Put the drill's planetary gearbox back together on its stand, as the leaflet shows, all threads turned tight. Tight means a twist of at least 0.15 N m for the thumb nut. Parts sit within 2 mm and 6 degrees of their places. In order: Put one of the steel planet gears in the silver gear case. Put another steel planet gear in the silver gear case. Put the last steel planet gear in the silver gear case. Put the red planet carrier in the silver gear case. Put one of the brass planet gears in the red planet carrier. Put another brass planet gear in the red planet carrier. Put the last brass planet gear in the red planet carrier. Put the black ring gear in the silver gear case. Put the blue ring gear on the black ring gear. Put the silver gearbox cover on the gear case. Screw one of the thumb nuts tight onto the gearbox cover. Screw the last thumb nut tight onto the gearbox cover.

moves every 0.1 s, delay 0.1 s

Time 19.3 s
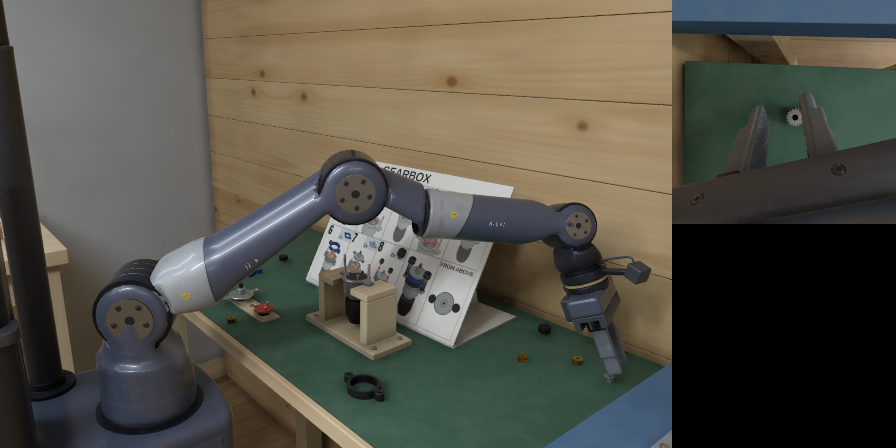C516 R608617452535591476444500417029e505547460

hold
hold
R498501499
R496504497
R496507497
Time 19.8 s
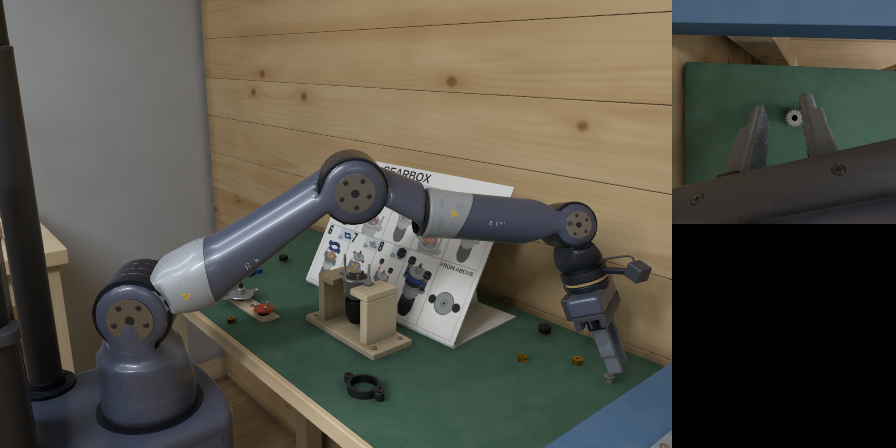C516 R608617452535591476444500417029e504546459

R497509498
R498508499
R499505499
hold
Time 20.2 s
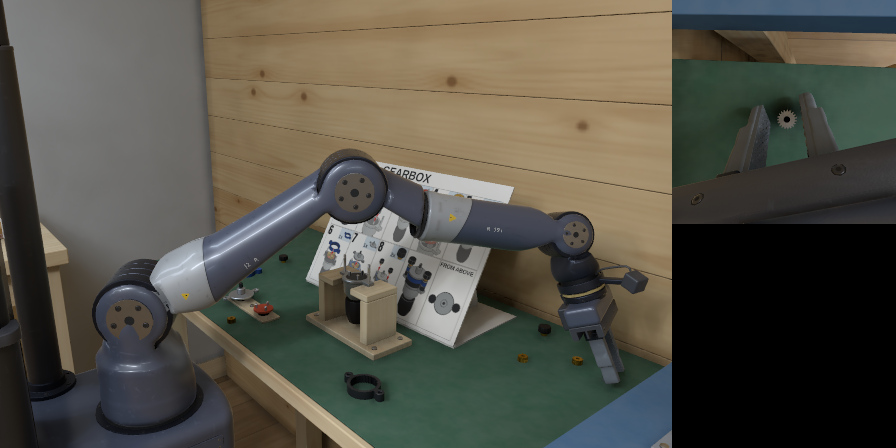C516 R607621451535591476444500417029e505546459

hold
R499499500500500500471
hold
hold
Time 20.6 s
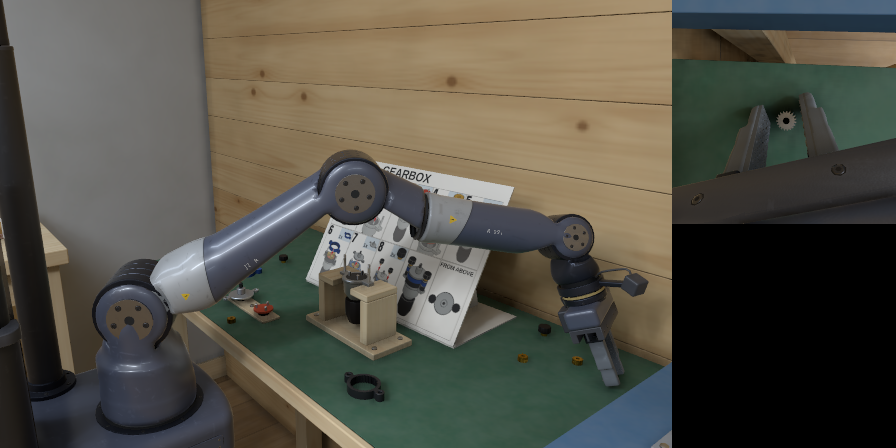C516 R607621451535591476444500417024e505547459

hold
hold
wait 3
R499495500
R498491500
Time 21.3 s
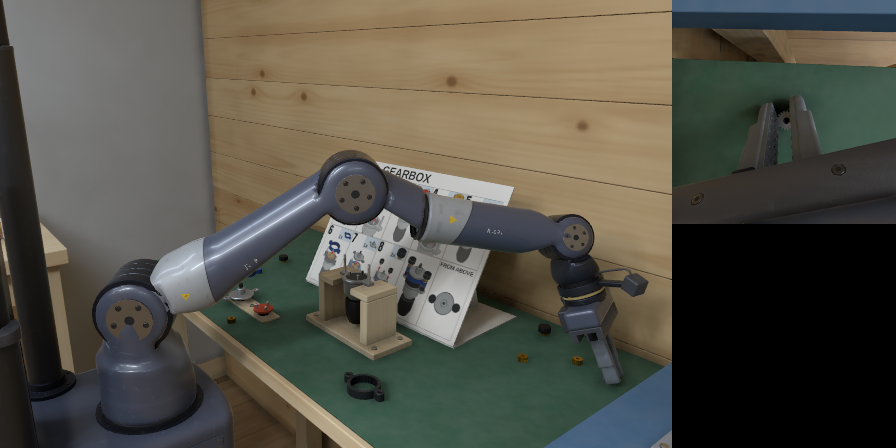C516 R607621451535591476444500417013e505547459

R493485502500501499500
R486480505500502500500
R475476510500504500500
R465476514500505500500
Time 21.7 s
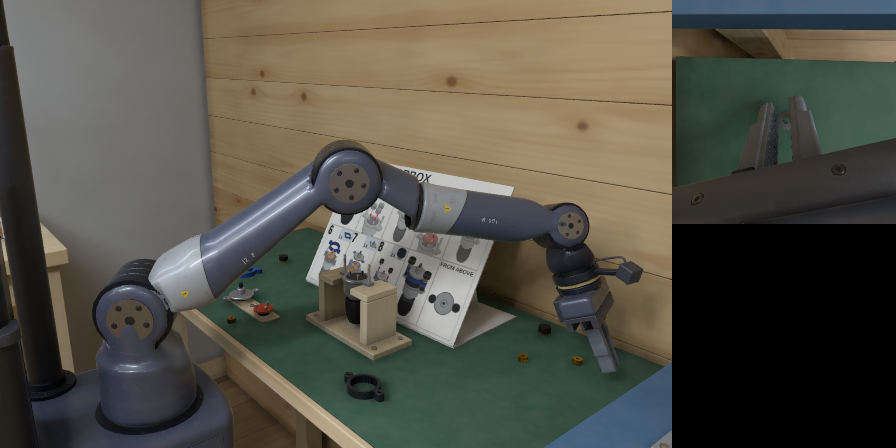C516 R604616452535591476443500418013e502542460

R457476517500506500500
R454477518500506501500
R453477520500505501500
R453479519500505501500
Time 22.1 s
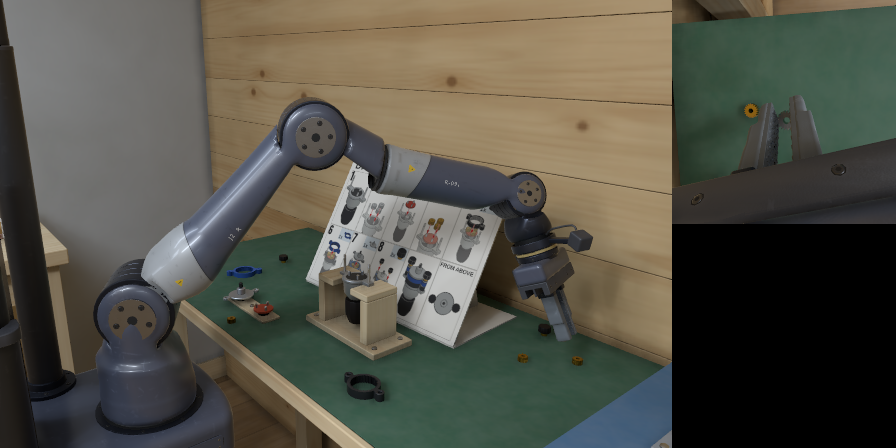C516 R584604460533590473436500423013e484522464

R453480519500505500500
R453480519500505500500
R453480520500505501500
R452481520500504501500
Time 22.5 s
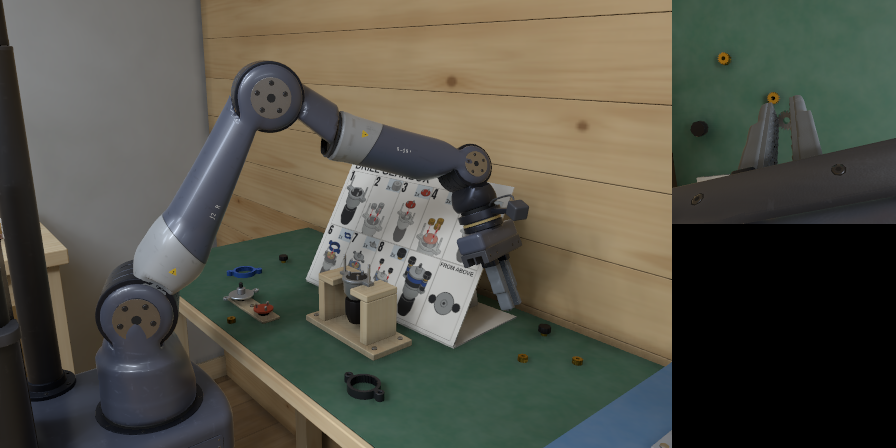C516 R564596469531590470430500428013e468511466

R453482519501503501500
R453482519501503501500
R453482520500503501500
R453482521
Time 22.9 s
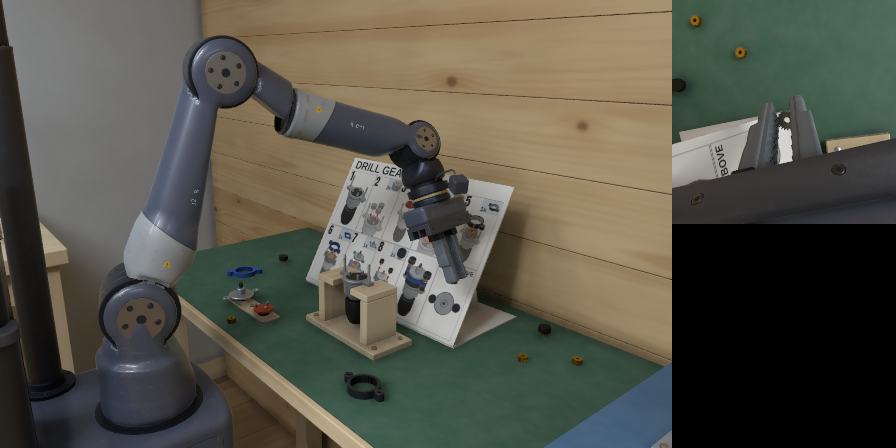C516 R544588478529591469427500432013e452504465

R453483520500501500500
R453485520
R454487520
R456490519
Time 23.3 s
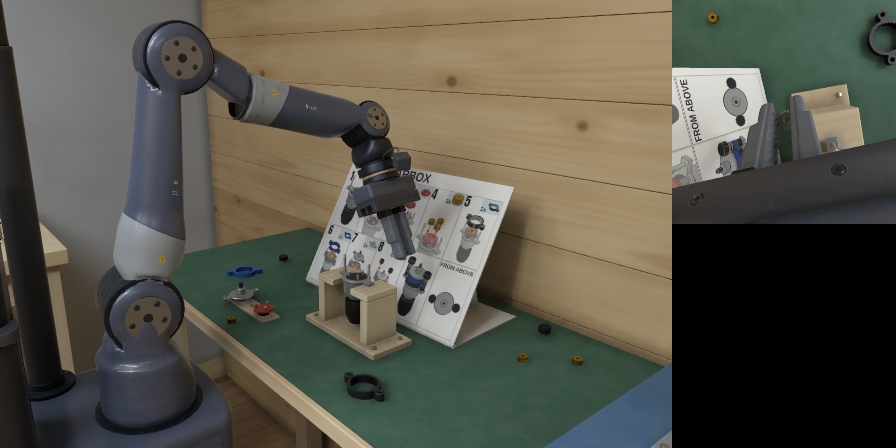C516 R523581487529590469426501433013e437500462

R464496515500499501500
R475503511
R487507506
R495507503
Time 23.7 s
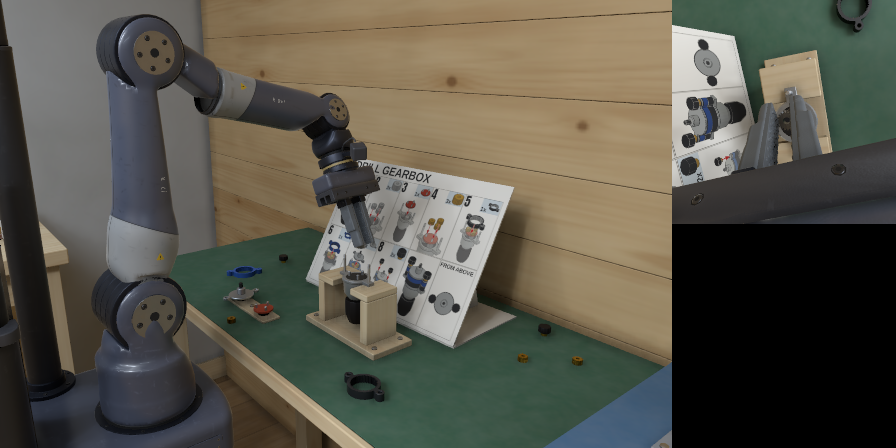C516 R510580493529590469427500432013e432499459

hold
R500501500
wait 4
R501500500
R502501499
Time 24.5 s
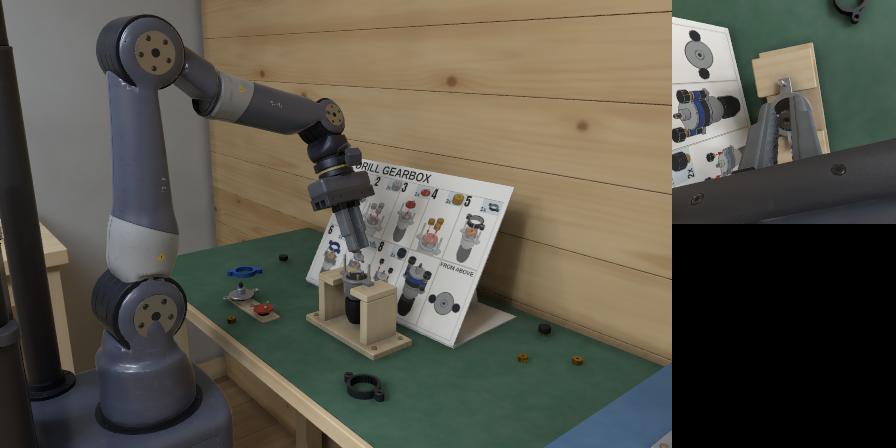C516 R509582493529590469427500432013e432499460

R501500499
hold
hold
R500501498
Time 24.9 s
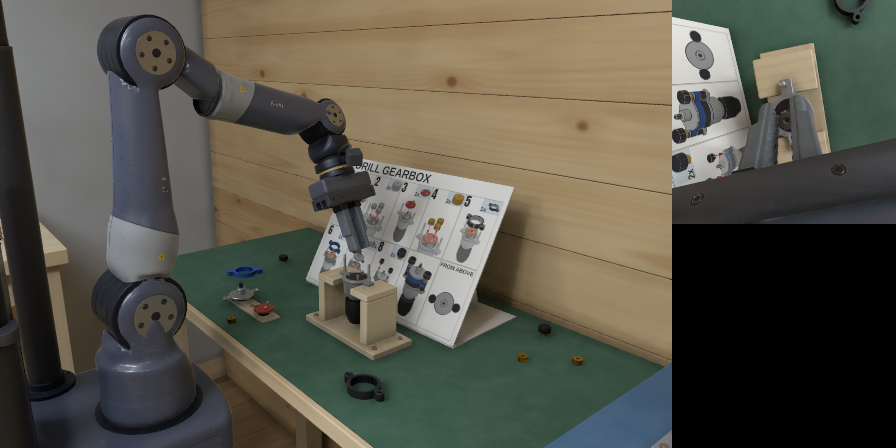C516 R509582493529590469427500432013e432499460

R501503496
R501506493
R501508492501501500500
R500512494
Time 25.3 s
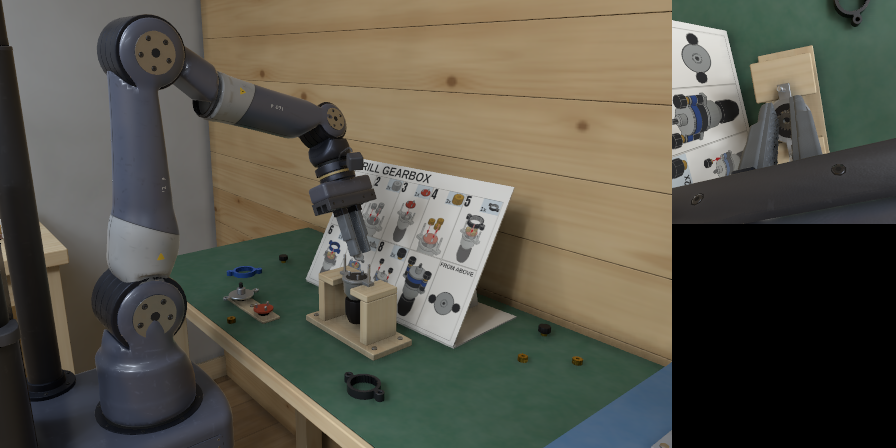C516 R510585491529591469426500432013e432499460

R500515498
R500514499
R500510499
R500507500
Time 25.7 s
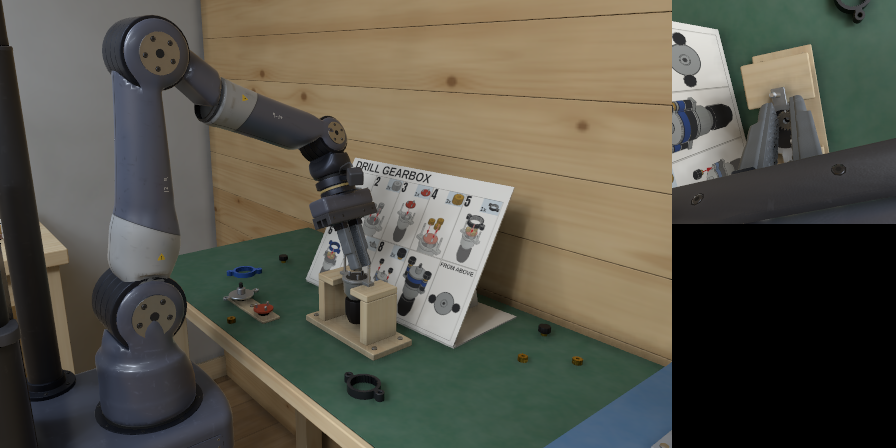C516 R510590490529591469426500433013e434500461

R500506500
R500505500
R500505499
R500505499
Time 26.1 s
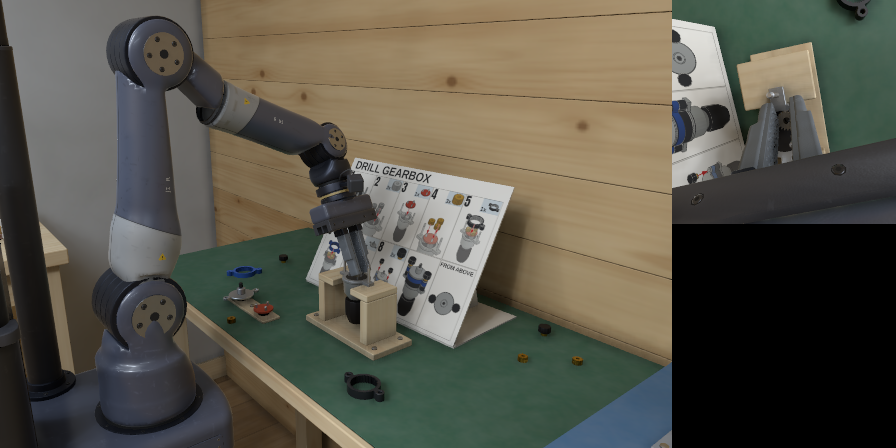C516 R510593490529591469426500433013e435500462

R500503500
R500501500
hold
hold
R500500499500500500510
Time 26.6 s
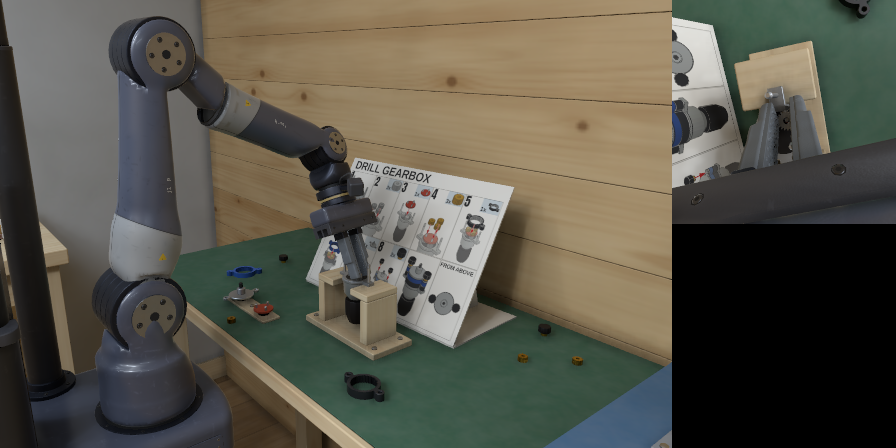C516 R510594490529591469426500433013e435500462

R500500499500500500505
hold
hold
hold
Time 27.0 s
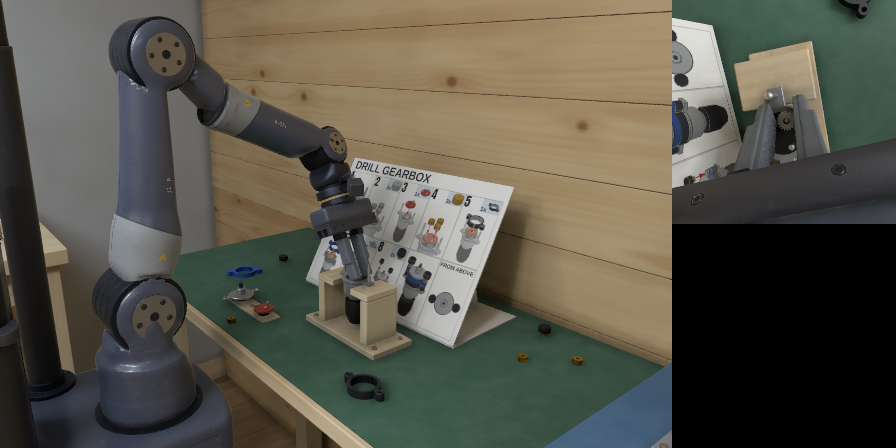C516 R510594490529591469426500433018e435500462

hold
R500495500
R499489500
R499481502500499500500
R498475505500498500500
R495475514499493500500
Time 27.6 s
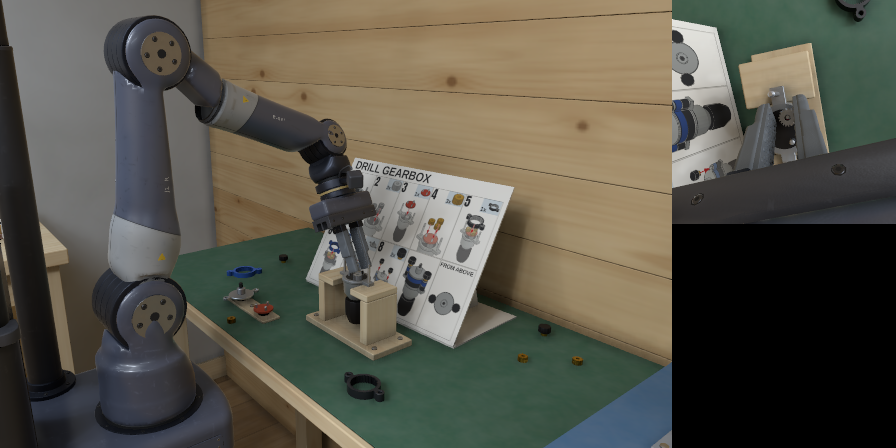C516 R510589490529591469427500432018e434500461

R492478524499489499510
R488483534499485499500
R485487539499482499500
R485490543500481499500
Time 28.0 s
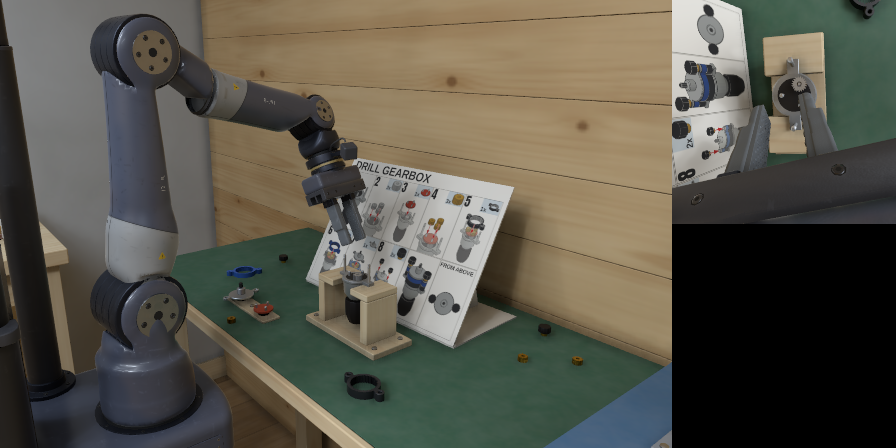C516 R505579503535590474441500419028e430499460

R484492544500482499500
R483492546500481499500
R482492548500481499500
R482494549500481498500
